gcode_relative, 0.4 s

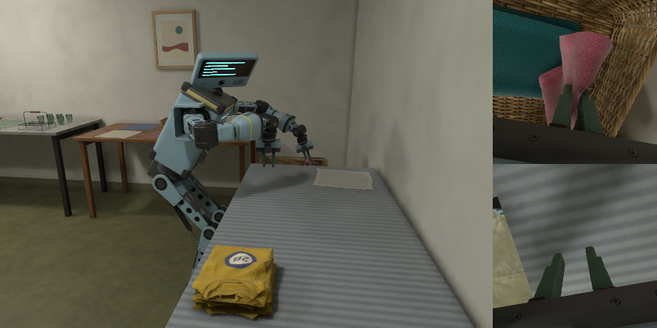R 446 -308 913, 0 17 -98, 100 1 0, 30. L 641 397 736, 31 0 -95, 95 0 31, 9. Base. Camera 603 -1878 1388, -16 94 -29, 99 16 -1

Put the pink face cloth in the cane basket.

T2 G91 G1 X-24.5 Y-0.3 Z-20.4 A-0.2 B-2.2 C-0.2 S5.1
